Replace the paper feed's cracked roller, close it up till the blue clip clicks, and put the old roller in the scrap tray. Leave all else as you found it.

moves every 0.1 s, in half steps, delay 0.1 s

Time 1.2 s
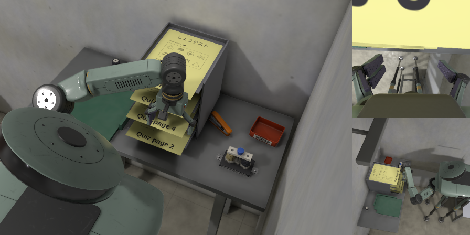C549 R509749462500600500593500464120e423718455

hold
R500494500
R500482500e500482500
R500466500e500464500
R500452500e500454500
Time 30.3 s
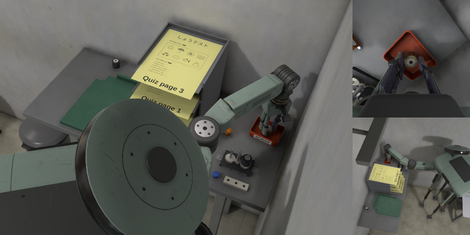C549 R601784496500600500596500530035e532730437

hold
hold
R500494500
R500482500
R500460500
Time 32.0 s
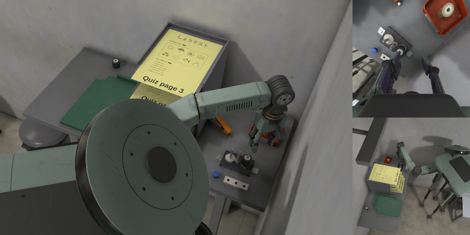C549 R584763457500600501596500529052e497717434

R458498400
R456498399
R456498399
R457498403
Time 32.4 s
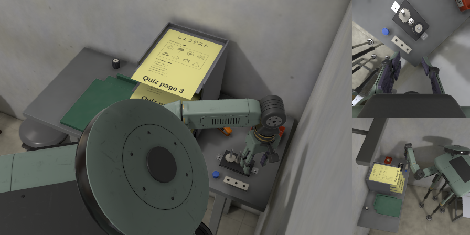C549 R575763436500600501596500529052e486715429

R462498412
R469500428
R480500454
R490500474
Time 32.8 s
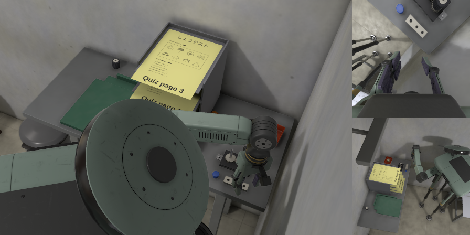C549 R567762417500600501596500530052e477713425

R496500489
hold
hold
hold
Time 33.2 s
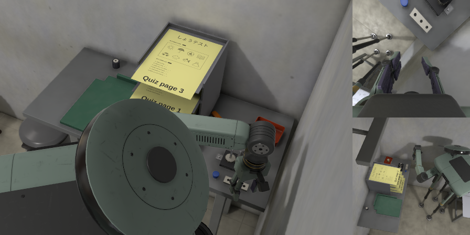C549 R565762414500600500596500530052e476713425

B498502500
B494505500
B490509500
B485513500
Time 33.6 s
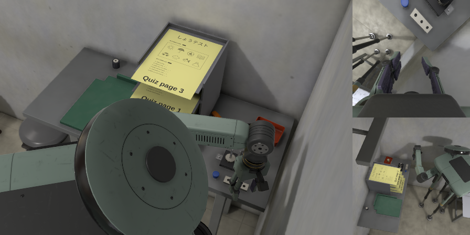C549 R564762415500600500596500529052e475713425

B481517500
B478520500
B475523500
B471527500
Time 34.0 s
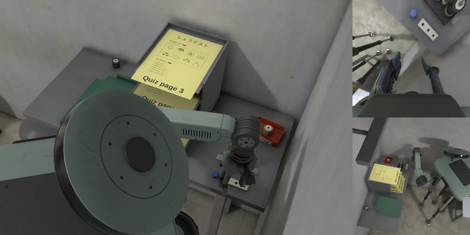C549 R555762420500600500596500529052e466713430

B467530500
B464532500
B461535500
B460536500
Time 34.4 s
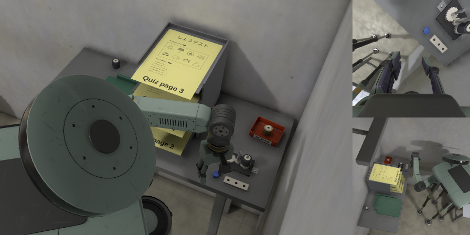C549 R539762429500600500596500529052e450713439

B457539500
B455541500
B454542500
B452543500
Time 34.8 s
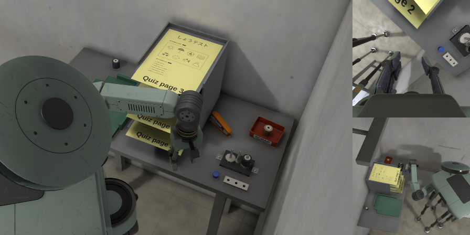C549 R517762440500600500596500529052e428713451

B451544500
B450545500
B451545499
B451545499
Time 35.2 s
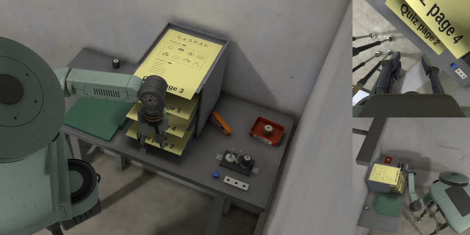C549 R492762454500600500596500530052e403713465

B450545500
B451543501
B453542500
B455541500
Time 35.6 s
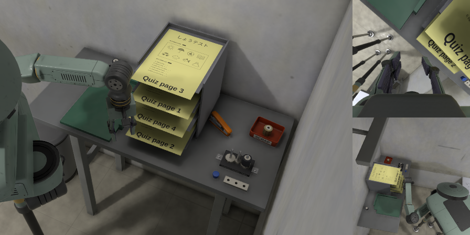C549 R467762468500600500596500529052e378713478

B456540500
B458538500
B462535500
B464532500
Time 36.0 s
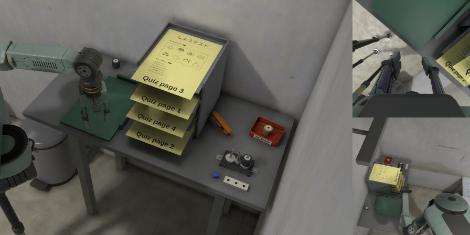C549 R444762480500600500596500529052e355713491

B467529500
B470527500
B474524500
B477521499
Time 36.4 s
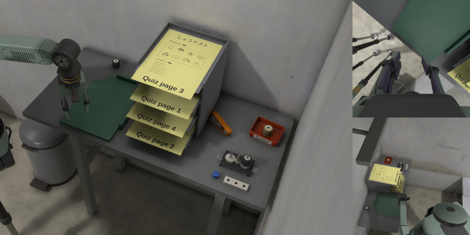C549 R427762489500600500596500529052e338713500

B481517500
B486513500
B490509500
B494505500
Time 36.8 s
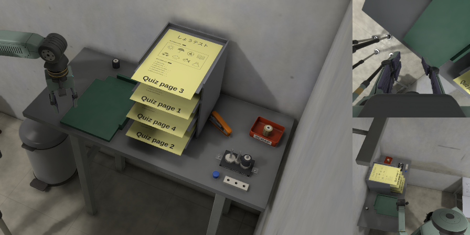C549 R417762495500600500596500529052e328713505

hold
hold
hold
hold
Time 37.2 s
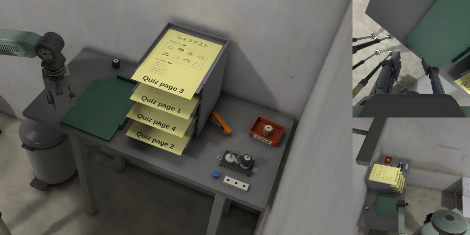C549 R415762495500600500596500529052e326713506

hold
R505500513500502500500
R513502529502506499500
R524504553504514499500
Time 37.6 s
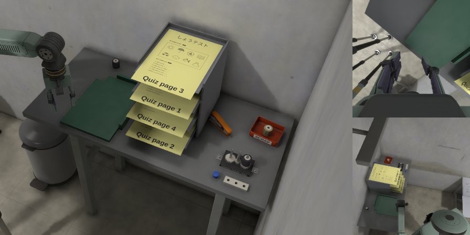C549 R416762496500600500596500529052e327714506

R533504577504520500500
R540506594504522500500
R544506601506524500500
R545506603508524499500
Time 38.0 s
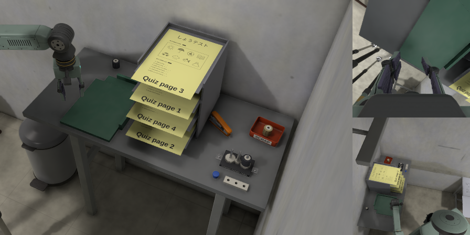C549 R422763512500600502599500516052e333717510

R547506606508524499500
R545506607508526499500
R546506605508526499500
R546506605507524497500
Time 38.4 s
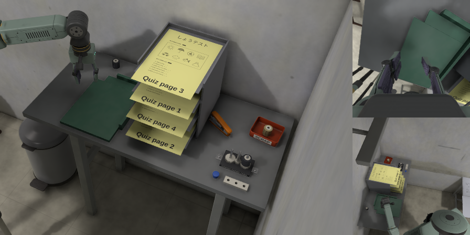C549 R432764534501600506600499498052e343720515

R546506605507524497500
R547506606508526499500
R547506606508526499500
R546506605508526499500
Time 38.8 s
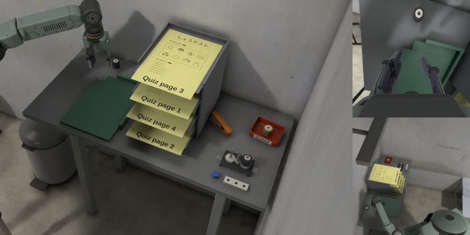C549 R441766557503600509598499480052e357722518

R545512603510524498500
R537534582507520497500
R526556558506514498500
R514552531
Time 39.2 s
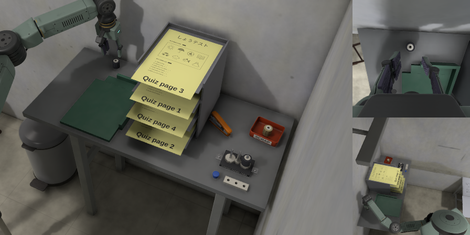C549 R450770577505599512593500463052e373725519

R506534511504502499500
R501516502
R501508502
hold
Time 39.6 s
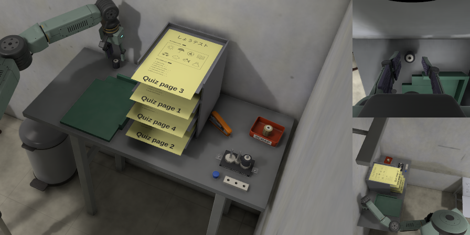C549 R452778581506599514592500460052e376729520

hold
hold
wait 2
R497508499
R496516500
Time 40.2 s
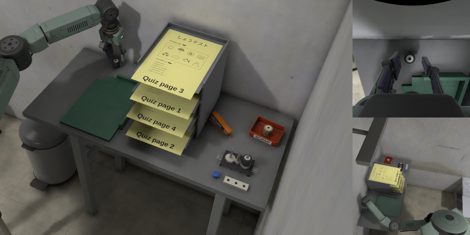C549 R452778581506599514592500460052e376730520

R496526500
R496532500
R498528501
R498520501
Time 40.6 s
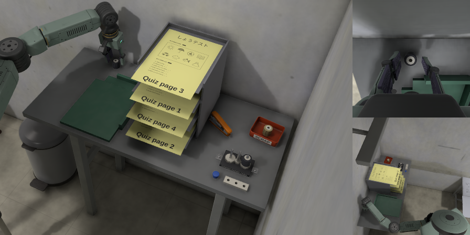C549 R451784581506599514592500460052e374732520

R500510500
hold
hold
R500500500500500500460
R500500500500500500460
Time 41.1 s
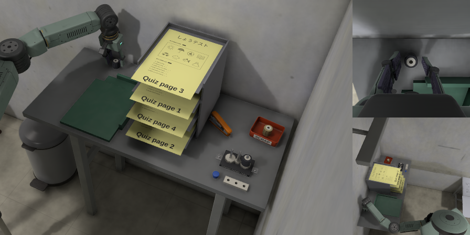C549 R451786581506599514592500460052e374733520

R500500500500500500460
R500500500500500500460
R500500500500500500461
hold
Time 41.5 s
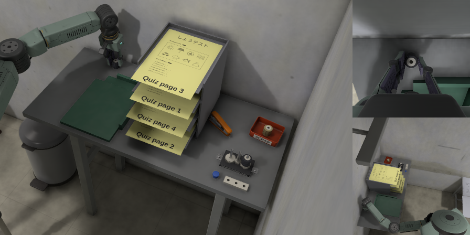C549 R451786581506599514592500460031e374733520

hold
hold
hold
hold
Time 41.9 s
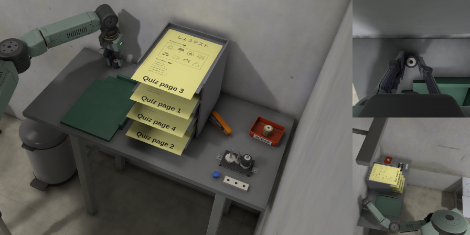C549 R451786581506599514592500460030e374733520

hold
hold
R500486500
R500470500
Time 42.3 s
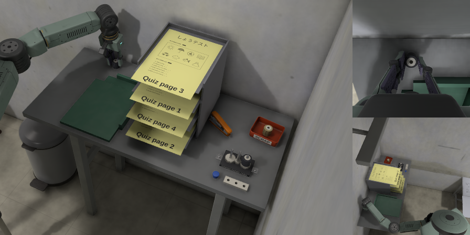C549 R451786581506599514592500460030e374733520

R500444500
R499424496
R494412485500498500500
R486420469501492502500
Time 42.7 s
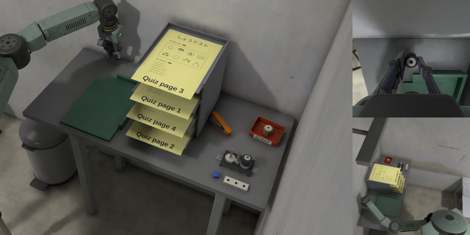C549 R451773581507599514592500460030e374728519

R475446445499480503500
R467472423498470501500
R459490409498464501500
R455500404498462501500
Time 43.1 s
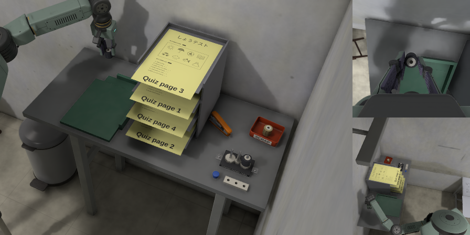C549 R445762567503599516597500476030e366720518

R454502402498462501500
R456502399497464499500
R456500401497464499500
R455500397498462501500
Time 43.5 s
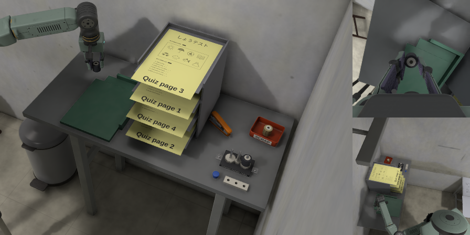C549 R435762546500599517600500503030e350717516

R456502399496462501500
R456502399496462501500
R456502399498462501500
R456500401498464501500
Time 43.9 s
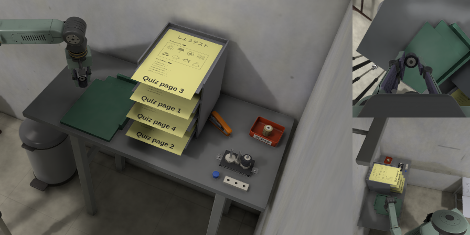C549 R426762525495599516595500531030e340713512

R457500403497466499500
R464500415497470499500
R474502437496476501500
R484502463496484501500
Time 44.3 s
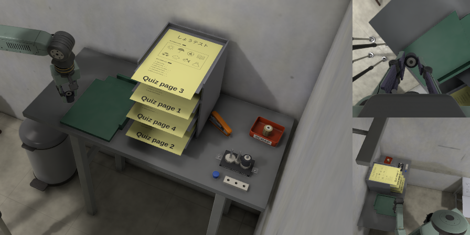C549 R418762506492599514586499552030e333709508

R494500483
hold
hold
R500500500
hold
